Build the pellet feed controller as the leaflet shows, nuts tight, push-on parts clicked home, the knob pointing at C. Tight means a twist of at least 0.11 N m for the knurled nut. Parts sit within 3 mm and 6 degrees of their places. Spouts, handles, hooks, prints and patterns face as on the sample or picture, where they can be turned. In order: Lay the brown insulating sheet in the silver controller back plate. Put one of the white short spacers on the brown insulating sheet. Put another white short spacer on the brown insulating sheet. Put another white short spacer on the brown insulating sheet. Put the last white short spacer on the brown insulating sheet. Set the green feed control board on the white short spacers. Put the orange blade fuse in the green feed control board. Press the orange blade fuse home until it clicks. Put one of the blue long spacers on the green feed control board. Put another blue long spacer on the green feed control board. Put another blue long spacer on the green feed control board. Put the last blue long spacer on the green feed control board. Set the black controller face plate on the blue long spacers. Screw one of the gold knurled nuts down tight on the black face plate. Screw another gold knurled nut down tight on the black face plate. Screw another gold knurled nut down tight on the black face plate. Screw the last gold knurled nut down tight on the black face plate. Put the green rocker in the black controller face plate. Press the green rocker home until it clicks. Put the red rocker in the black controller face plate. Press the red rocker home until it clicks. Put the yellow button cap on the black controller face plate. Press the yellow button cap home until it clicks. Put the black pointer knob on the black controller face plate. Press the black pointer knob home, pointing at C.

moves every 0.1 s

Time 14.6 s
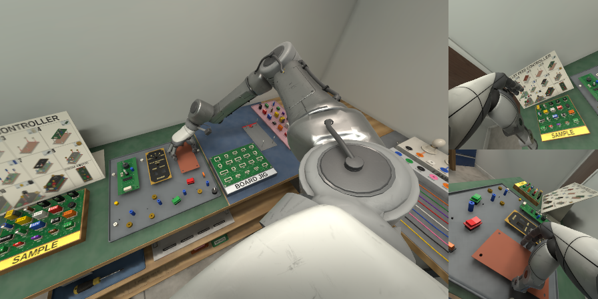C549 R454649372499600500409499458073t511506634i526596636m507596635r489543571e544549367 L351554274500600500563500423104t509510633i525388635m506387635r489387631e355552180 E461548

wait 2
R501501500
Rt500502500i500499500m500498500
Rt501505500i500495500m500495500
hold
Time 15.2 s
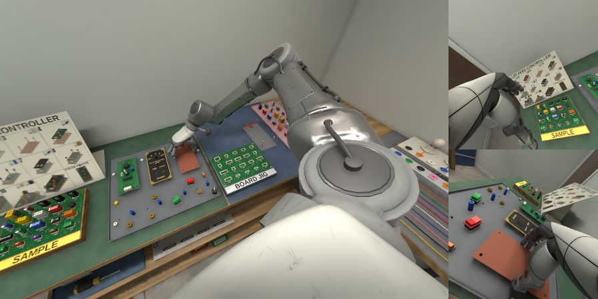C549 R454650373499600500409499458071t511507634i526594635m507594635r489543571e543549367 L351554274500600500563500423104t509510633i525388635m506387635r489387631e355552181 E461548

hold
Rt501505500i500495500m500495500
Rt501505500i500495500m500500501
Rt500501500i500495500
Ri500499500
Rt500508500i500496500m500496500r500500499
Rt501517499i499492500m500492499r500500497
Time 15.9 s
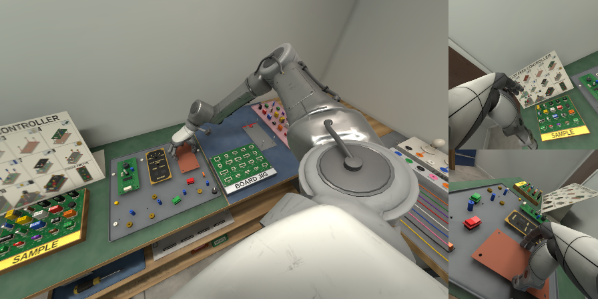C549 R454649373499600500409499458066t512509634i526590635m507593635r489543571e544549367 L351554274500600500563500423104t509510633i525388635m506387635r489387631e355552181 E461548

R502501499t501524498i499488499m500489498
R502496499t501524498r500500497
R502489499t501524497r500500497
R502478500t501524497r500500497
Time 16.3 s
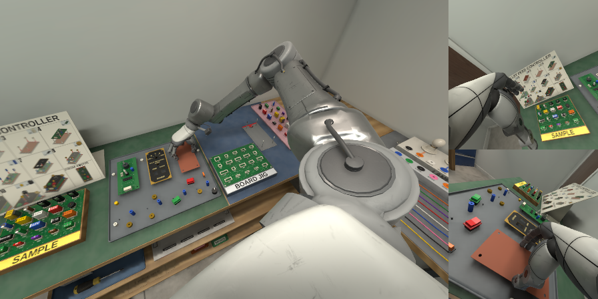C549 R454648372499600500409499459066t512509634i526590636m507593635r489543567e544547367 L351554274500600500563500423104t509510633i525388635m506387635r489387631e355552181 E461548

R504470501t501523497r500500497
R516467505t501523497r500501497
R530470511t501523497r500501497
R542481516t501523497r500501497
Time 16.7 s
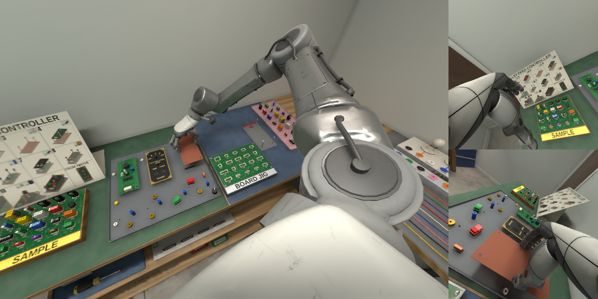C549 R461635375499600500409499459066t512510634i526590636m507593635r489544563e552538366 L351554274500600500563500423104t509510633i525388635m506387635r489387631e355552181 E461548

R549492519499501500500t501523497
R551499520t501523497r500501498
R551500520t501523497
R550500520t501523497r500502499
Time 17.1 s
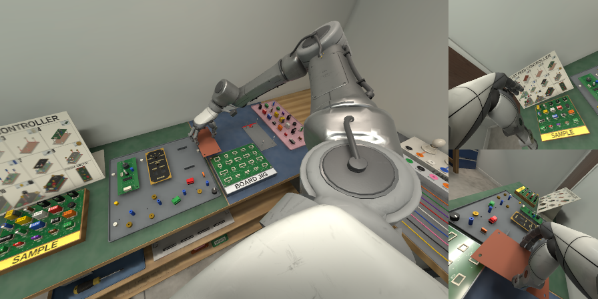C549 R481633383499600499409498459066t512509634i526590636m507593635r489545561e567537363 L351554274500600500563500423104t509510633i525388635m506387635r489387631e355552180 E461548

R550500519t501523497
R550499519t501523497
R550499520t501523497e519499492
R550499520t501523497e517498492
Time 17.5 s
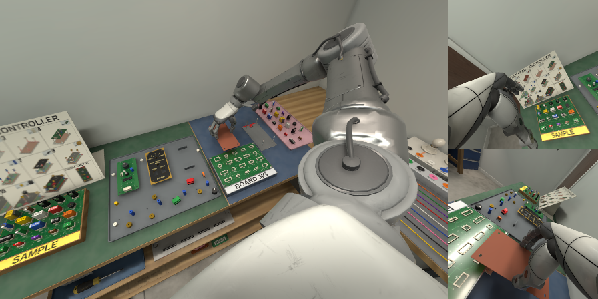C549 R503633392499600499409498459066t512509634i526590636m507593635r489547560e579537358 L351554274500600500563500423104t509510633i525388635m506387635r489387631e355552181 E461548

R550499519t501523497
R550500519t501523497
R550500519t501523497
R550499519t501523497
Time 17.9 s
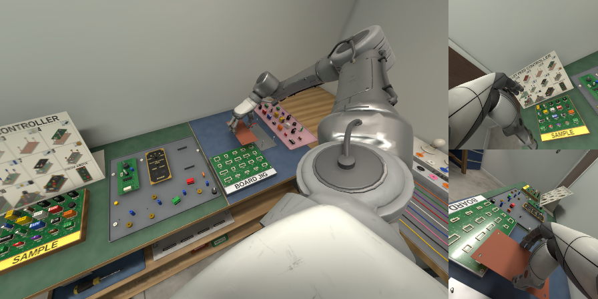C549 R524634401498600499409498459066t512509634i526590636m507593635r489547560e586538355 L351554274500600500563500423104t509510633i525388635m506387635r489387631e355552181 E461548

R550499519t501523497
R546499517t501523497
R541501516t501523497
R530506512t501523497
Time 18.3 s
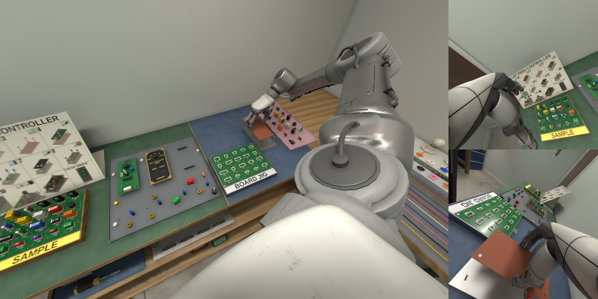C549 R544634409498600499409498459066t512509634i526590636m507593635r489547560e589541353 L351554274500600500563500423104t509510633i525388635m506387635r489387631e354552181 E461548

R519510507t501523497
R509507502t501523497
Rt501523497
Rt501523497
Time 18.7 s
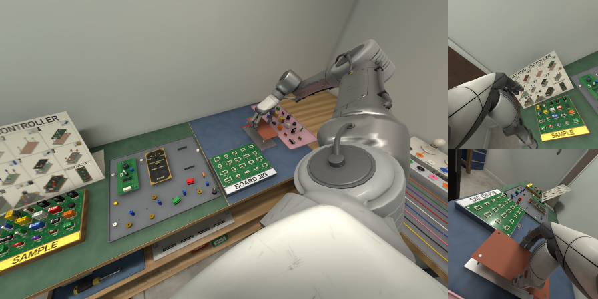C549 R550637411499600499409498459066t512509634i526590636m507593635r489547560e589544354 L351554274500600500563500423104t509510633i525388635m506387635r489387631e354552180 E461548

R500498498t501523497
Rt501523497
Rt501523497
R499499499500501500500t501523497
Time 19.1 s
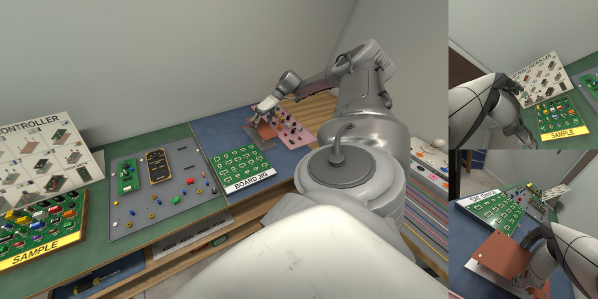C549 R550637412499600499409499460066t512509634i526590636m507593635r489547560e589544354 L351554274500600500563500423104t509510633i525388635m506387635r489387631e354552181 E461548

Rt501523497
Rt501523497
Rt501523497
Rt501523497
Rt501523497
R498500498t501523497
R496503499501498500500t501523497
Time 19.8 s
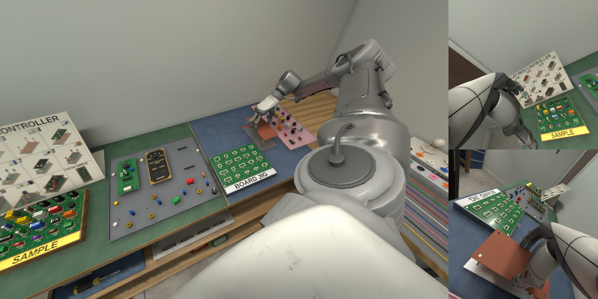C549 R549637411499600499408499460066t512509634i526590636m507593635r489547560e589544354 L351554274500600500563500423104t509510633i525388635m506387635r489387631e354552181 E461548

R496505499t501523497e492504505
R498505499t501523497e492503505
R499503499t501523497
R499502499t501523497
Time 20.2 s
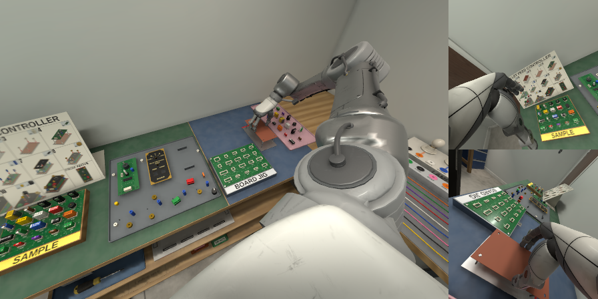C549 R548640412499600500409499458066t512509634i526590636m507593635r489547560e587545355 L351554274500600500563500423104t509510633i525388635m506387635r489387631e355553180 E461548

R498500499t501523497
R499499498t501523497
R499499497t501524497
R501499497t501524497
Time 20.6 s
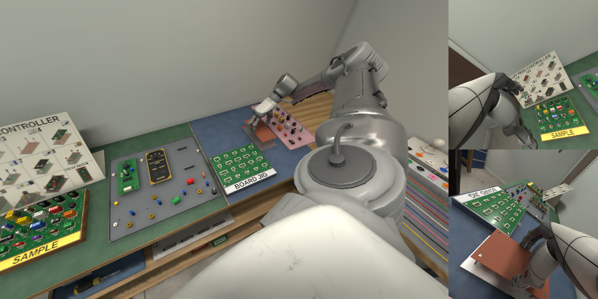C549 R548641412499600500409499459066t512509634i526590636m507593635r489547560e587545355 L351554274500600500563500423104t509510633i525388635m506387635r489387631e354553180 E461548

R501499498t501524497m499489498
R501499500t501524497
R500500500t501524497
Rt501524497
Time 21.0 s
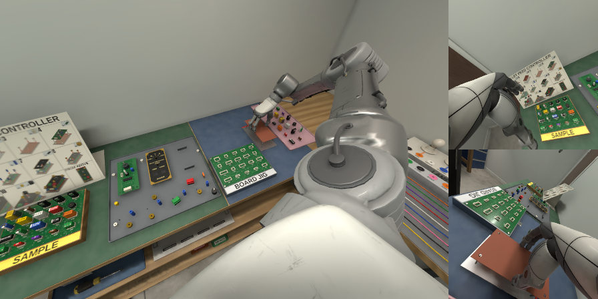C549 R548641412499600500409499459066t512509634i526590636m507593635r489547560e586546355 L351554274500600500563500423104t509510633i525388635m506387635r489387631e354553181 E461548

R499500498t501524497
Rt501524497
Rt501524497
Rt501524497
Rt501524497
R500501499t501524497
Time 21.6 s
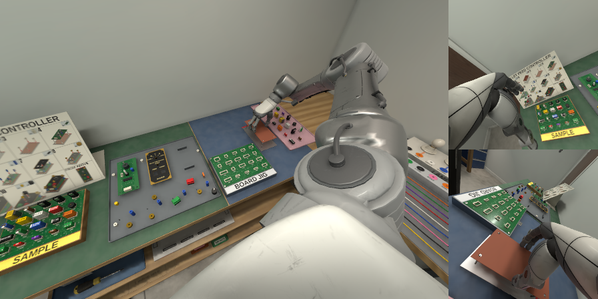C549 R548641412499600500409499459066t512509634i526590636m507593635r489547560e586546355 L351554274500600500563500423104t509510633i525388635m506387635r489387631e354553180 E461548

R500506499t501524497
R500512498t501524497
R500515498t501523497i499492499
R500515498t501522497
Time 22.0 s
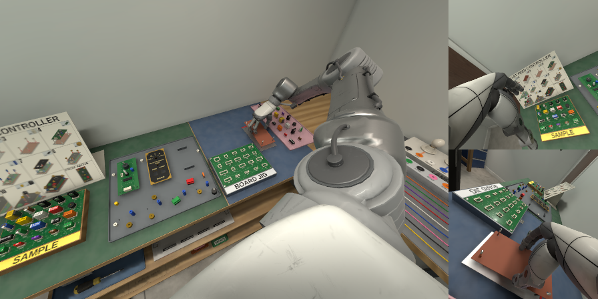C549 R548646412499600500409499459059t512512634i525579635m507596635r489547560e585549356 L351554274500600500563500423104t509510633i525388635m506387635r489387631e354553180 E461548

R499514498t501521497
R499512498t501520498
R499510498t501520498
R500506498t501520498
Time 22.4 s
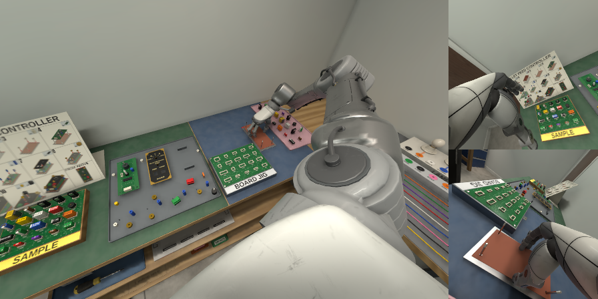C549 R548652412499600500409499459058t512513634i525578634m507597636r489547560e584553357 L351554274500600500563500423104t509510633i525388635m506387635r489387631e354553180 E461548

Rt501520497
Rt501519497
R499498499t501519497
Rt501519497
Rt500516498i500502500m500486498
Rt499506500i501509501m500492499r500498504
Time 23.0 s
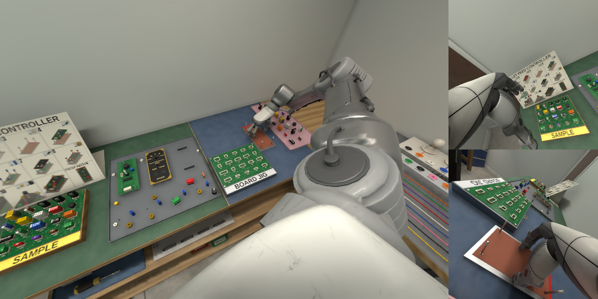C549 R548653412499600500409499459058t513514634i525579634m507597636r489547560e583554357 L351554274500600500563500423104t509510633i525388635m506387635r489387631e354553180 E461548

Rt499494500i501517501m500499500r500497507
Rt498490500i501518501m500502500r500498507
Rt498489499i500515500r500499506
Ri500506500r500500505
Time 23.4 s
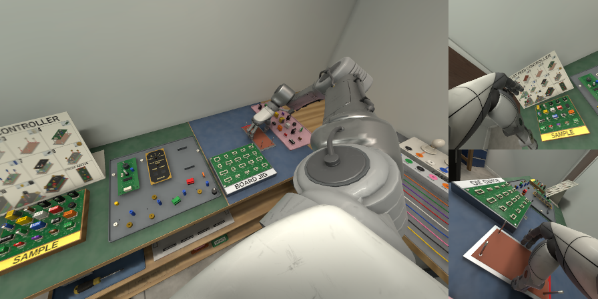C549 R548653412499600500409499459079t511504634i526600636m507598636r489544569e584554357 L351554274500600500563500423104t509510633i525388635m506387635r489387631e355553180 E461548

Rt500498500i500501500
Rr500500502
R500496498
R500492498i500499500
